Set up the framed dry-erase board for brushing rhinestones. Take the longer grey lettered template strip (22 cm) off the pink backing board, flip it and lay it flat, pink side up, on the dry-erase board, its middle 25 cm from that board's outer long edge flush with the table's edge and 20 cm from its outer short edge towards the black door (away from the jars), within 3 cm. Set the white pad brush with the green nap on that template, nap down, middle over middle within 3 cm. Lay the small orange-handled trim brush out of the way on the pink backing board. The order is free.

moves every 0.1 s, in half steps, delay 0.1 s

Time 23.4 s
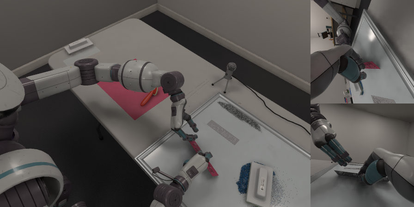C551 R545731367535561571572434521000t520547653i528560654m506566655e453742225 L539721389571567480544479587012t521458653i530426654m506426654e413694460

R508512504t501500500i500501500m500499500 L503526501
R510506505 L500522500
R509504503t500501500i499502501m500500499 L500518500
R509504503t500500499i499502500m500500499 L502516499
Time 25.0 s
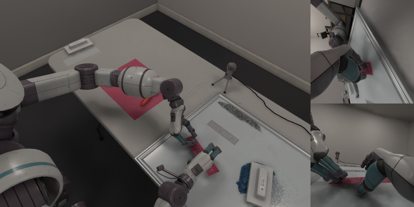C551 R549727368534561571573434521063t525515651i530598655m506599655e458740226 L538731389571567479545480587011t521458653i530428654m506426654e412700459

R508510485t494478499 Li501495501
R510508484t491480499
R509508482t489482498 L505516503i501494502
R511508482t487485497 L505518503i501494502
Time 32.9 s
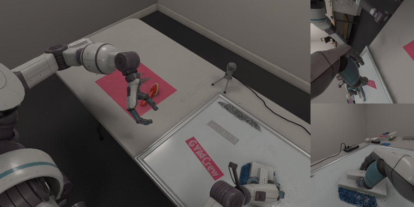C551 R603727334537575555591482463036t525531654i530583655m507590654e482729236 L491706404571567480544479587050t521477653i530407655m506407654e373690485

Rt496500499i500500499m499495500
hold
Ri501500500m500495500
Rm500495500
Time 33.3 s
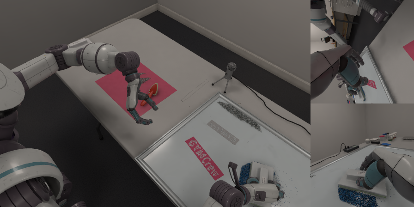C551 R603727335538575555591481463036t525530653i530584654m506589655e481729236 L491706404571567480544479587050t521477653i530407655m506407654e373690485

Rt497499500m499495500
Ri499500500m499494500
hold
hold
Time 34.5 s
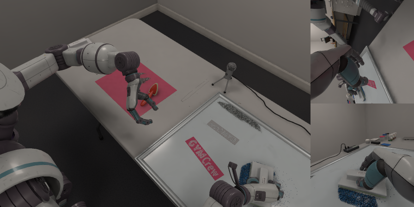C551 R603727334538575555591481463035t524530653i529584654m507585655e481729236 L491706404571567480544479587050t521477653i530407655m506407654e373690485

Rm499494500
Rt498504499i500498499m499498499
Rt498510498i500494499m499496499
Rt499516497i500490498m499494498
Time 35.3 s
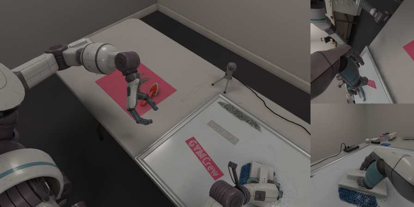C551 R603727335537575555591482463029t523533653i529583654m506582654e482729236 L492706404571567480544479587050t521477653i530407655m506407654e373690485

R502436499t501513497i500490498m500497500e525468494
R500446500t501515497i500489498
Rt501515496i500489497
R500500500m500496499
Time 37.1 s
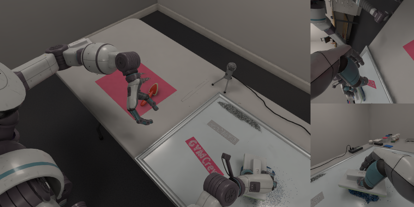C551 R590717343532575558594482471029t523532653i529582654m506581654e482727233 L492706404571567480544479587050t521477653i530407655m506407654e373690485

R391496566501478502500e484506490
R391496566501478502500e486508496
R391498566501478502500e489508497
R393500566500478500500e492510502
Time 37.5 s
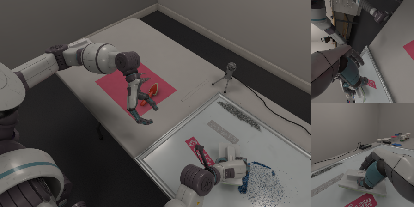C551 R568717356524575562597482484029t523532653i529582654m506581654e479728232 L492706404571567480544479587050t521477653i530407655m506407654e373690485

R404512560501480502500e491514505
R420526551501482502500
R451544530
R478556511
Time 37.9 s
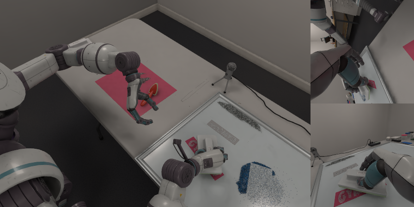C551 R551721366517575564598482495029t523532653i529582654m506581654e476733234 L492706404571567480544479587050t521477653i530407655m506407654e373690485

R496550501
R500532500500498500500
R498514501
hold
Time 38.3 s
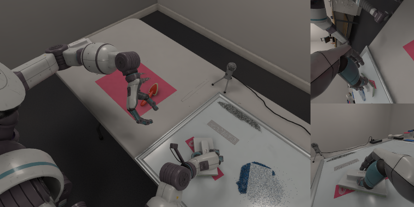C551 R551727366517575564598481496029t523533653i530582654m506581654e473735233 L491706404571567480544479587050t521477653i530407655m506407654e373690485

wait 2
Rt501508498i500494498m500499500
Rt499500500i500500501m500500501
Rt500499500i500501500m500501500
hold
R501510502t500499500i500500499m500502500
Rt499498500i500501500
Rt499494500i500505500m499506501
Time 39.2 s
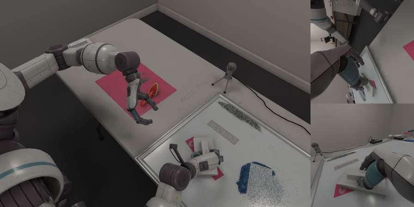C551 R551727366516575564598482496032t524532653i530585655m507583653e473735233 L491706404571567480544479587050t521477653i530407655m506407654e373690485

Rt498489500i500509500m499512501
Rt497484501i500511500m498517502
Rt496480500i500510500m499520501
Rt494480500m499515500
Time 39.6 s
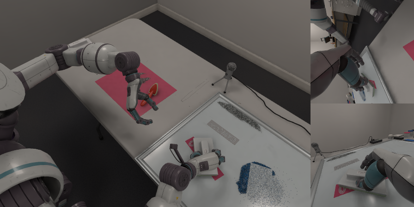C551 R551727366516575564598482496054t526524653i530597655m505600655e473735233 L492706404571567480544479587050t521477653i530407655m506407654e373690485

Rt493482500m500504500
Rt492485500m500495500
Rt491489499
R500500500t494493499i500504500m501500500
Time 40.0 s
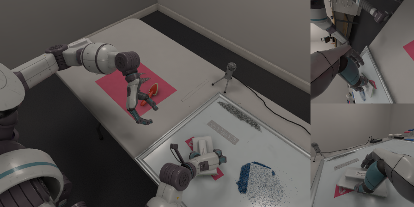C551 R551728366515575564598483496073t523508653i530600655m505602654e473735233 L492706404571567480544479587050t521477653i530407655m506407654e373690485

R500480494t494494499i500506500m500504500
R498460488i500505500m500504500e517476488
R496442482t499501500e522466483
R493428473t503507501e520460477
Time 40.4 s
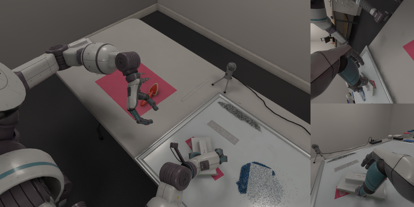C551 R550723364516575564598483496082t518502652i530605655m506605654e474733232 L492706404571567480544479587050t521477653i530407655m506407654e373690485

R490416463t504507501e518454471
R490408457t503505501e519450467
R490406455e517450469
R490428463e512462477
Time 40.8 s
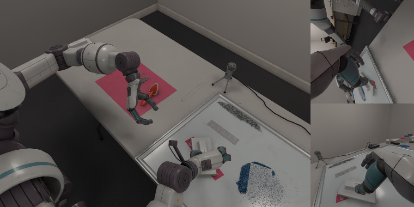C551 R548703356516575564598482496075t521510653i530605655m506605654e479722225 L492706404571567480544479587050t521477653i530407655m506407654e373690485

R494462481t500501500
hold
hold
hold
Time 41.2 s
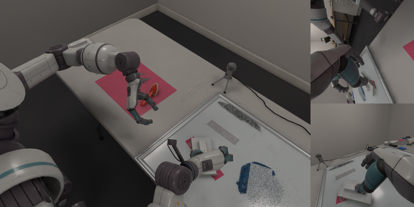C551 R547699353516575564598482496074t521511653i530605655m506605654e479720224 L492706404571567480544479587050t521477653i530407655m506407654e373690485

hold
hold
hold
hold
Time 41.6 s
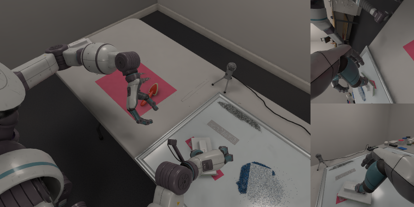C551 R547699353516575564598482496074t521511653i530605655m506605654e479720224 L492706404571567480544479587050t521477653i530407655m506407654e373690485

hold
hold
hold
hold
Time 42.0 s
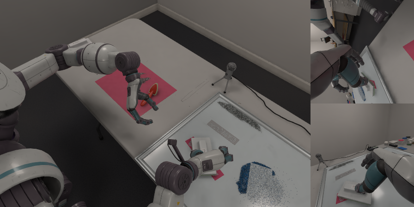C551 R547699353516575564598482496074t521511653i530605655m506605654e479720224 L492706404571567480544479587050t521477653i530407655m506407654e373690485

hold
hold
hold
hold
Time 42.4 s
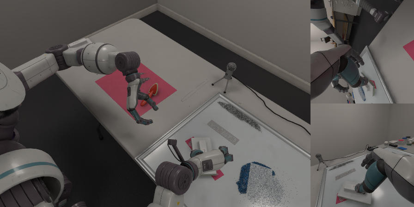C551 R547699353516575564598482496074t521511653i530605655m506605654e479720224 L492706404571567480544479587050t521477653i530407655m506407654e373690485

done
